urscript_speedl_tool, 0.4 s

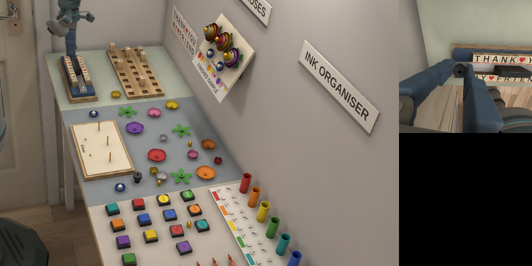R -341 972 1623, 1 100 0, 11 0 -99, 24. Base. Camera 1886, 8 62 78, 99 -13 0

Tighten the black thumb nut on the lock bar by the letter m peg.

speedl(in_tool([-0.022, -0.011, 0.000, 0.01, 0.02, 1.97]), a=5)
rq_move(254)
set_base([0.000, 0.000, 0.000])
